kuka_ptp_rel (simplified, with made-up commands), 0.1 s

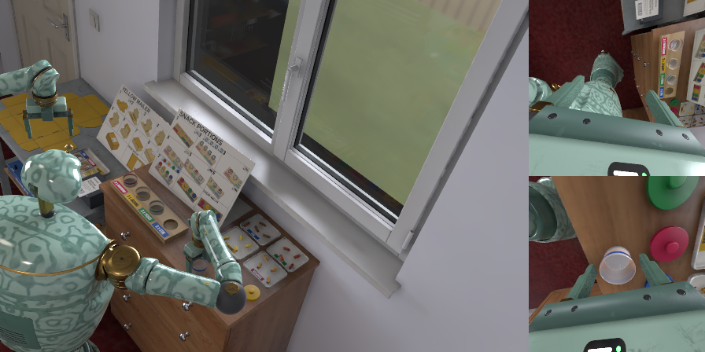R joints 112 89 -103 134 -125 110 -53, 329 -373 984, -1 0 -100, 89 -47 0, 76. L joints 159 36 -102 96 -92 141 -133, 339 175 1331, 0 0 -100, 61 -79 0, 110. Torso joints 312. Base. Camera -742 -743 2404, 74 15 -65, 32 -93 16

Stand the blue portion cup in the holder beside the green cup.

R: PTP_REL {A1 0.02, A2 -0.04, A3 0.02, A4 -0.07, A5 0.03, A6 0.05, A7 -0.05}
